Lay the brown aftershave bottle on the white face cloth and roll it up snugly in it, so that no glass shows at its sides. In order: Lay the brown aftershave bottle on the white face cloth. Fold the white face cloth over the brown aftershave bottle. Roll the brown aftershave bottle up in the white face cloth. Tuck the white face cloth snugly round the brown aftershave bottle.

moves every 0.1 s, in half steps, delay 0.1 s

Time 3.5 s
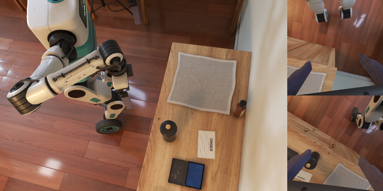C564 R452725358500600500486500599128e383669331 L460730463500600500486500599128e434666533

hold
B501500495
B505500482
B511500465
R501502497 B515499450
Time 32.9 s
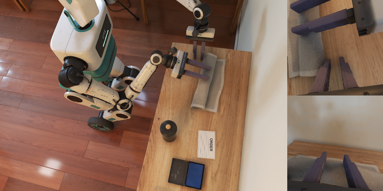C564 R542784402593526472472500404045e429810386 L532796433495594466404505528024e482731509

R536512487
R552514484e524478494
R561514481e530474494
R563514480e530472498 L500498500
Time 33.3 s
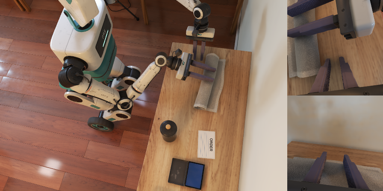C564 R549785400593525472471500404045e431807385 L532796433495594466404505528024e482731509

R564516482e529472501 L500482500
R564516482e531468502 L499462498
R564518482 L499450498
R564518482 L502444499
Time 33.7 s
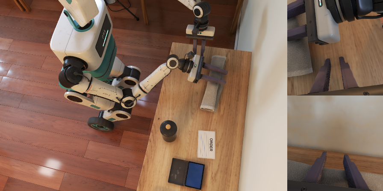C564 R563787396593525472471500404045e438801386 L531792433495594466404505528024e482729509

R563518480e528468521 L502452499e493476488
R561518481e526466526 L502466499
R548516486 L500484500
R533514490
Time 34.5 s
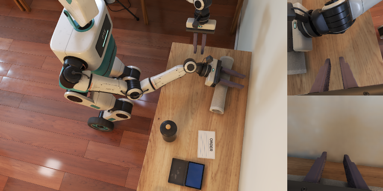C564 R581789390593526473472500404045e448789391 L531781432495594466404505528024e480724507

hold
hold
L503502501
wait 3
R500502500 L503494501497502499500
R500494500 L503486503496502495500
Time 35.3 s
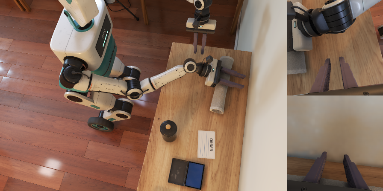C564 R581789390593526473472500404045e448789391 L532782433495594466404505528024e480724507

R500480500 L505474507492500491500
R498466501 L507464510489500485500
R493454503 L507460512487502484500
R483450505 L508460509487502486500
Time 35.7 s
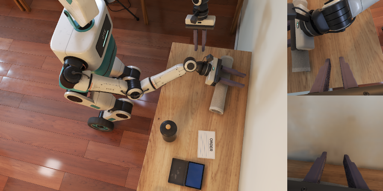C564 R581785390593526472472500404045e448788391 L533776434502592460405514528024e479722514

R463446511e492514506 L508460509487502486500
R446448516e483528511 L507460510487502486500
R431454521 L507460512487502486500
R422464522 L508462509489502485500e485488537
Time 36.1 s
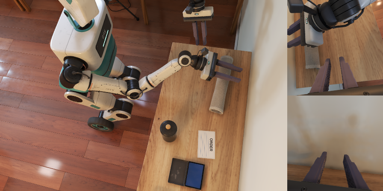C564 R573774393593526473472500404045e447790392 L534767436511587452408527528024e477719524

R417470524 L505470507491500489500e488488529
R411474527 L502480506493500494500
R411478527 L503492503497500497500
R419480524e478526509
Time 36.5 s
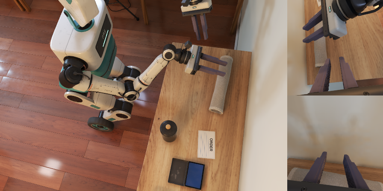C564 R555766398593526473472500404045e441799393 L536761438518582446411537526024e475717531

R438486518e485516506 L500500500
R459492511e492510506
R479496507
hold
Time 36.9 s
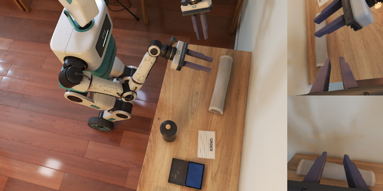C564 R541763402593526473472500404045e437803395 L536760438518582445411537526024e475718531

hold
hold
hold
hold
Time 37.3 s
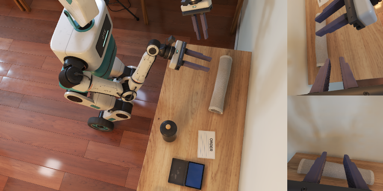C564 R540763403593526472471500404045e437803395 L536760438518582445411537526024e475718531

hold
hold
hold
hold
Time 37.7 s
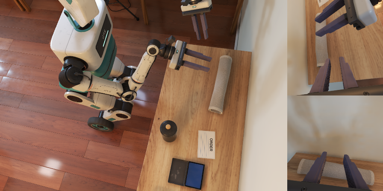C564 R540763403593526472471500404045e437803395 L536760438518582445411537526024e475718531

hold
hold
hold
hold
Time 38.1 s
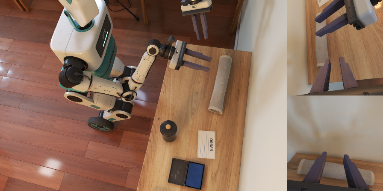C564 R540763403593526472471500404045e437803395 L536760438518582445411537526024e475718531

hold
hold
hold
hold
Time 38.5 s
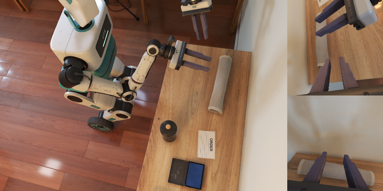C564 R540763403593526472471500404045e437803395 L536760438518582445411537526024e475718531

hold
hold
hold
hold
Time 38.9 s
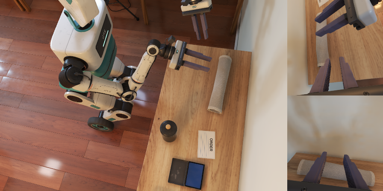C564 R540763403593526472471500404045e437803395 L536760438518582445411537526024e475718531

hold
hold
hold
hold
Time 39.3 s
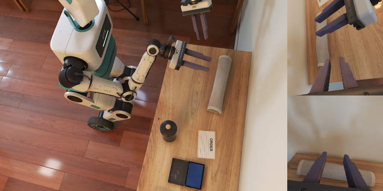C564 R540763403593526472471500404045e437803395 L536760438518582445411537526024e475718531

hold
hold
hold
hold
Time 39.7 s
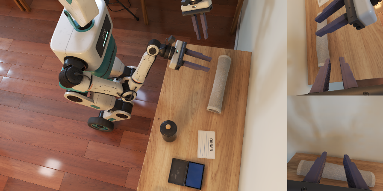C564 R540763403593526472471500404045e437803395 L536760438518582445411537526024e475718531

hold
hold
hold
hold
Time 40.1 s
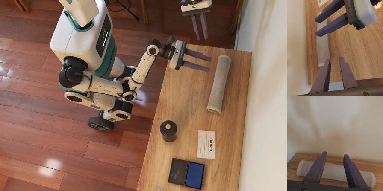C564 R540763403593526472471500404045e437803395 L536760438518582445411537526024e475718531

hold
hold
hold
hold
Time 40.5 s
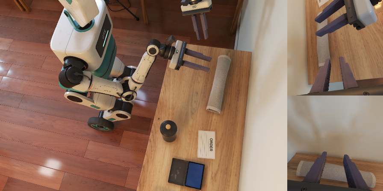C564 R540763403593526472471500404045e437803395 L536760438518582445411537526024e475718531

hold
hold
hold
hold
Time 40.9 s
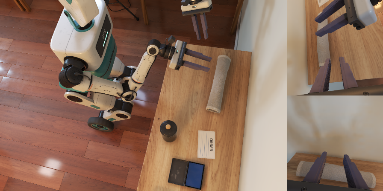C564 R540763403593526472471500404045e437803395 L536760438518582445411537526024e475718531

hold
hold
hold
hold
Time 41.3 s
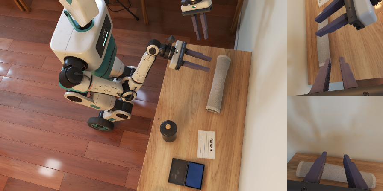C564 R540763403593526472471500404045e437803395 L536760438518582445411537526024e475718531

hold
hold
R516512496
R535528490
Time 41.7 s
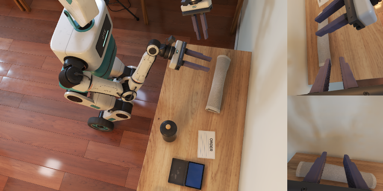C564 R540763403593526472471500404045e437803395 L536760438518582445411537526024e475718531

R554546484
R566556481
R561560481e502498484
R548558484
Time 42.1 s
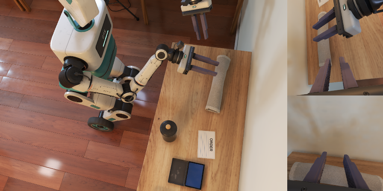C564 R551772399592526472471500404045e437803394 L536760438519582445411537526024e475718531

R525550492
R504542498
R500528500
R511516495
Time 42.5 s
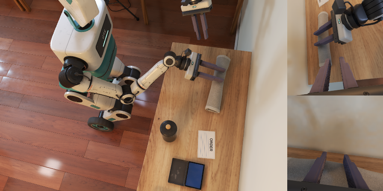C564 R557783397593526472471500404045e435805392 L536760438519582445411537526024e475718531

R532516489
R549516483
R548516486
R537514489
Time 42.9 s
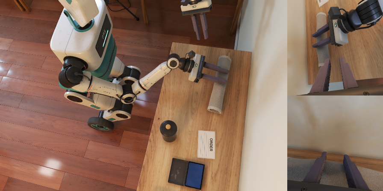C564 R564785396593525472471500404045e438802392 L536760438519582445411537526024e475718531

R523504492
R512492497e512484493
R508476499
R508464499
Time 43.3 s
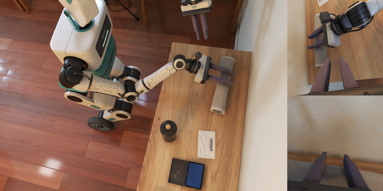C564 R569785394593526472471500404045e441798392 L536760438519582445411537526024e475718531

R498462501
R481464506
R456458514
R435450521
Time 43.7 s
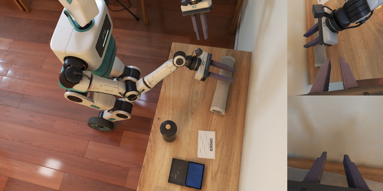C564 R568777394593526472471500404045e443796392 L536761438518582445411537526024e475718531

R425446523e488516503
R424446521e491510504
R438458518e494506507
R456468514
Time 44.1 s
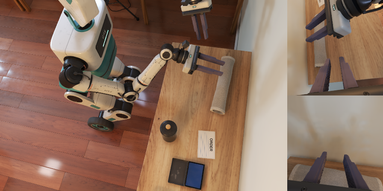C564 R553766399593526473472500404045e440799393 L536760438518582445411537526024e475718531

R476484506
hold
R500500500
hold
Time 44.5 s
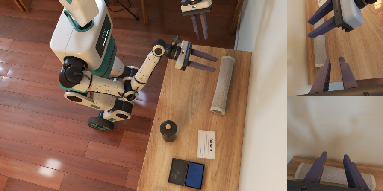C564 R547761401593526472472500404045e440799394 L536761438518582445411537526024e475718531

hold
hold
hold
hold
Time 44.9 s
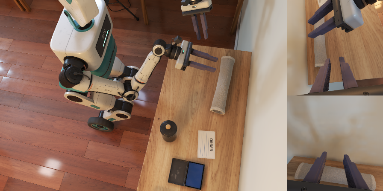C564 R547761401593526472471500404045e440799394 L536760438518582445411537526024e475718531

hold
hold
